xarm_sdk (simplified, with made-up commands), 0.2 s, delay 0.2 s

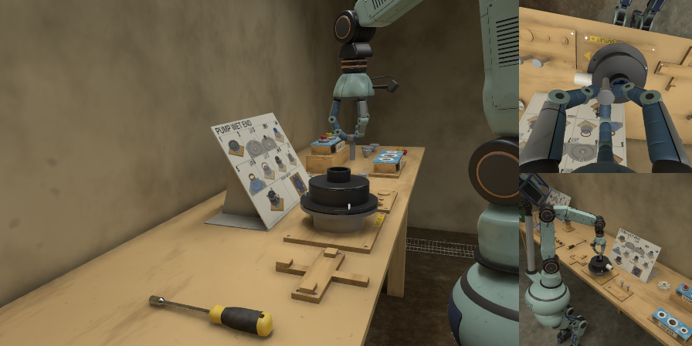R 288 -171 233, 0 -1 -100, 36 93 -1, 22, tips 0 -18 145, 16 10 145, -17 10 145. Base. Camera 86 792 372, 42 -88 -23, -91 -42 -4
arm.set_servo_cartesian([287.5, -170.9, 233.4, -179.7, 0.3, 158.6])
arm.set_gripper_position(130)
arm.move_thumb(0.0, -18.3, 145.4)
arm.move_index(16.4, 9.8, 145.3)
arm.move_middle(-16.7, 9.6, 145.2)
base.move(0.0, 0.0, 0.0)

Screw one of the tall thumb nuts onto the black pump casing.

arm.set_servo_cartesian([272.8, -75.4, 229.7, -180.2, 0.1, 191.5])
arm.set_gripper_position(42)
arm.move_thumb(0.0, -7.3, 140.4)
arm.move_index(4.4, 0.8, 139.3)
arm.move_middle(-3.6, 2.2, 138.5)
base.move(0.0, 0.1, 0.0)
